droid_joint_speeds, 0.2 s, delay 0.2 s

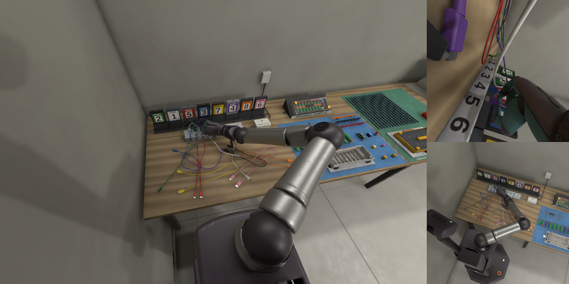R joints 51 82 53 94 74 27 125, 672 46 65, 93 16 -33, -14 99 10, 3, tips 16 33 107, 18 58 109, 7 45 62, -10 44 55, -22 42 50. Torso joints 686. Base. Camera 16 138 764, 60 -12 -79, -19 -98 0

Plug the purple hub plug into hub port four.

[0.00, 0.01, -0.01, -0.01, 0.00, 0.00, 0.00, 1.00, 0.000, 0.000, 0.000, 0.000, 0.000, 0.000, 0.000, 0.000, 0.000, 0.000, 0.000, 0.000, 0.000, 0.000, 0.000, 0.000, 0.000, 0.000, 0.00]
